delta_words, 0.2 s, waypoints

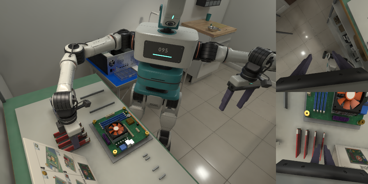R -234 653 419, 0 100 0, 60 0 -80, 15. L 478 505 556, 0 100 0, -97 0 -23, 90. Base. Camera 703, 4 63 78, 100 -7 0

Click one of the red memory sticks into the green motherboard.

R down 2 tipaway 0 L right 0 B500500500
